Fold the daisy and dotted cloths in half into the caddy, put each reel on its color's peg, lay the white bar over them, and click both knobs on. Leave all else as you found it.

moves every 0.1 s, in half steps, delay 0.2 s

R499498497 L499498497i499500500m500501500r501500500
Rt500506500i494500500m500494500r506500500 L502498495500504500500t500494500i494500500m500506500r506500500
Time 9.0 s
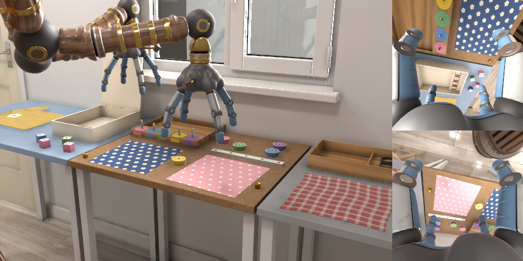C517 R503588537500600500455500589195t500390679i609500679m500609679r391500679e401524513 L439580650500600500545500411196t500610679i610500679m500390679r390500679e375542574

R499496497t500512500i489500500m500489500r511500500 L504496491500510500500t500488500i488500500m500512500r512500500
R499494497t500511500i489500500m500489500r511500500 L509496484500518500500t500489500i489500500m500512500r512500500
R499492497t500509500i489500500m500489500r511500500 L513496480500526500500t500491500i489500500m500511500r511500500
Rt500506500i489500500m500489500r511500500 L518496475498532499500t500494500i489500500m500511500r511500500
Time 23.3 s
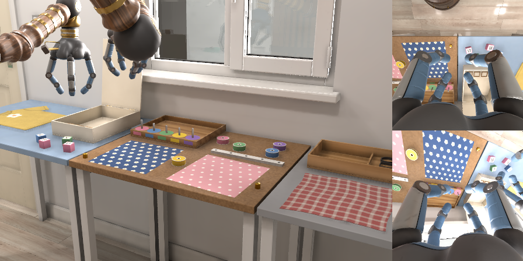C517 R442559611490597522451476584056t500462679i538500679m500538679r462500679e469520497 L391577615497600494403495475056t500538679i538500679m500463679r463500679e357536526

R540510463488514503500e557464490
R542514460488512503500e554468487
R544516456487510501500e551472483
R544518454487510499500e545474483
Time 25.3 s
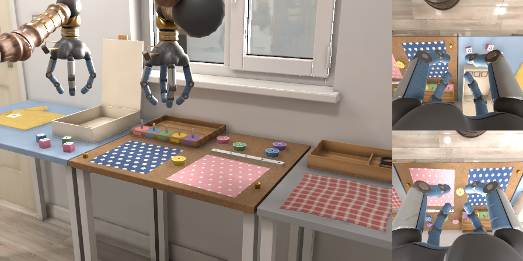C517 R478577569496600495475504597056t500462679i538500679m500538679r462500679e500506471 L391577615496600494403495475056t500538679i538500679m500463679r463500679e357535526

R501500492
R500500496
hold
hold
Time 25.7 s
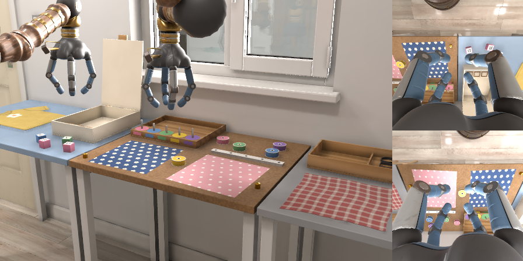C517 R478578568496600494475505597056t500462679i538500679m500538679r462500679e500506469 L391577615496600494403495475056t500538679i538500679m500463679r463500679e357535526

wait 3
R494496499
hold
R496498500
hold
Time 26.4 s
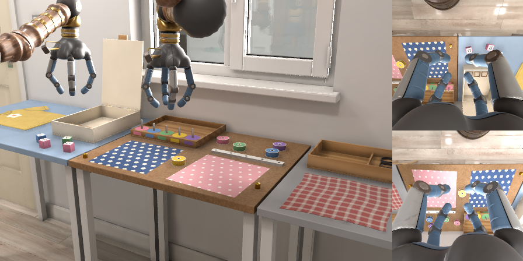C517 R478577568496600494475505597056t500462679i538500679m500538679r462500679e500506469 L391577615496600494403495475056t500538679i538500679m500463679r463500679e357535526

hold
R487506505 L508506492
R475514513 L522516486
R458526521 L538528478
R446536528 L552538471
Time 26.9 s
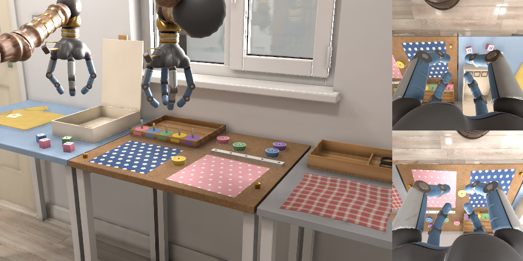C517 R476579569496600494475505597056t500462679i538500679m500538679r462500679e499507471 L392578614496600494403495474056t500538679i538500679m500463679r462500679e357536525

R437544533e469512550 L563544467
R434544536501502498500 L566546466500502500500
R439540534 L563542467
R446536528 L555536470
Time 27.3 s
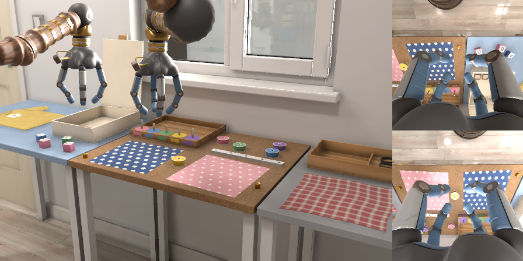C517 R465587576496600494475505597056t500462679i538500679m500538679r462500679e493510481 L405587608496600494403495475056t500538679i538500679m500463679r462500679e358535522

R461526520 L538526478
R474516510 L522516486e515494496
R487506505 L508506492
hold
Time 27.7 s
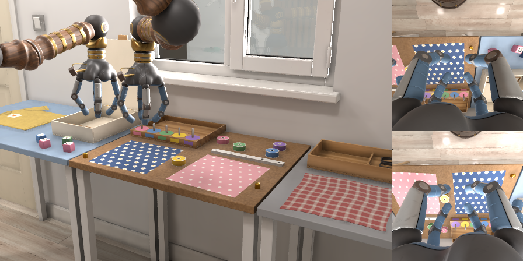C517 R455594582497600494476505597056t500462679i538500679m500538679r462500679e487512487 L416594603496600494403494475056t500538679i538500679m500463679r462500679e361535520

hold
hold
hold
hold
L496498500
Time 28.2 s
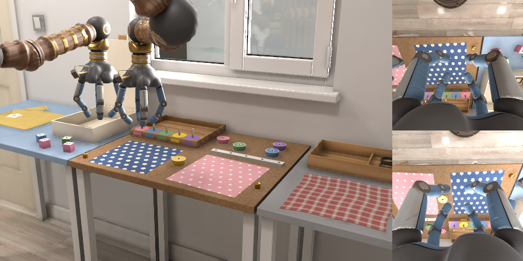C517 R454595582496600494476505597056t500462679i538500679m500538679r462500679e487512487 L416595602496600494403495475056t500538679i538500679m500463679r462500679e361535520

L495500502
L496500500
hold
hold
Le513494499
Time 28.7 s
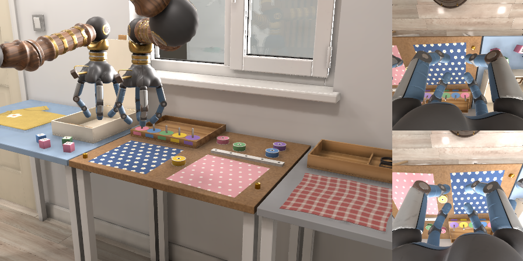C517 R454595582496600494476505597056t500462679i538500679m500538679r462500679e487512487 L416595602496600494403495475056t500538679i538500679m500463679r462500679e361535520

Le526488490
L498498499e538482484
Le542480484
Le542478484
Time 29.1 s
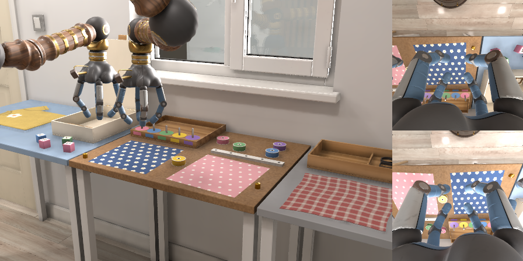C517 R454595582496600494476505597056t500462679i538500679m500538679r462500679e487512487 L416595603496600494403495475056t500538679i538500679m500463679r462500679e365533517

Le545476483
R496498498 Le547474483
Le549472484
Le548468486
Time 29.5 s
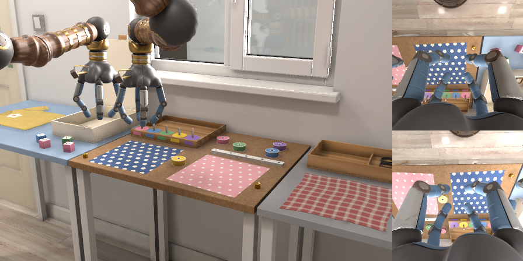C517 R454595582496600494476505597056t500462679i538500679m500538679r462500679e487512487 L416595603497600494403495475056t500538679i538500679m500463679r462500679e373529512

Le550466487
Le551464490
Le550460491
Le551456494
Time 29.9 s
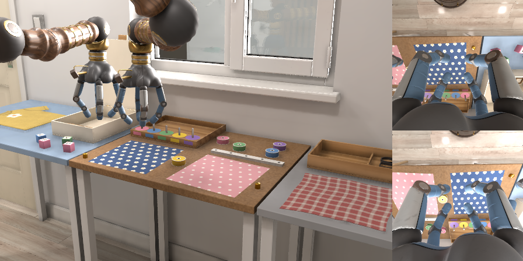C517 R454595582496600494476505597056t500462679i538500679m500538679r462500679e487512487 L416595602497600494403495475056t500538679i538500679m500463679r462500679e383522508

Le550456496
Le538466499
hold
hold
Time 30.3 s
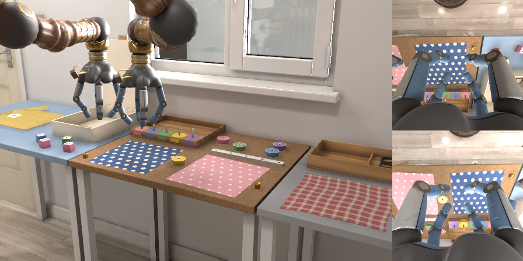C517 R454595582496600494476505597056t500462679i538500679m500538679r462500679e487512487 L416595602497600494403495475056t500538679i538500679m500463679r462500679e392514506

hold
R496500498 L496502498
R498512499e501508507 L498512499e503510508
R498526499e503524508 L498526499e503526508
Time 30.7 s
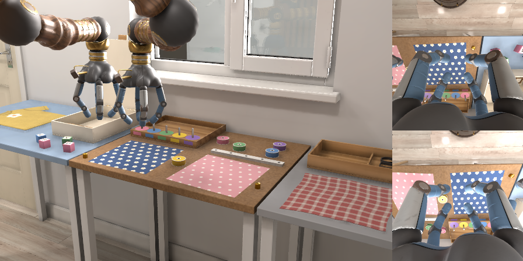C517 R454595582496600494476505597056t500462679i538500679m500538679r462500679e487512487 L416596602496600494403495475056t500538679i538500679m500463679r462500679e393513506

R498540499e499538506 L498540499e501540507
R498550499e495544507 L498550499e499544508
R498548499e496542505 L496548498e499542508
R496540498e498538505 L496540498e501540507
